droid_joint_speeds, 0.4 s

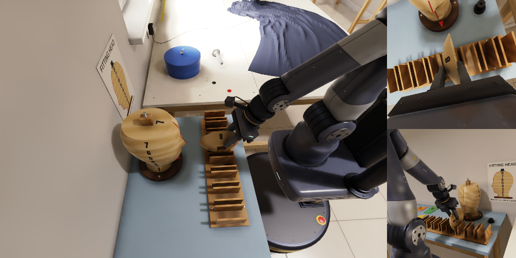R joints -2 0 130 -4 22 5, 376 4 96, 48 -1 -88, 1 -100 2, 31. Torso joints 371. Base. Camera 489 367 627, 0 -62 -79, -100 4 -3

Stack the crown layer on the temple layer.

[0.16, -0.35, -0.43, 0.42, 0.78, -0.39, 0.82, 0.000, 0.000, 0.000, 0.000]
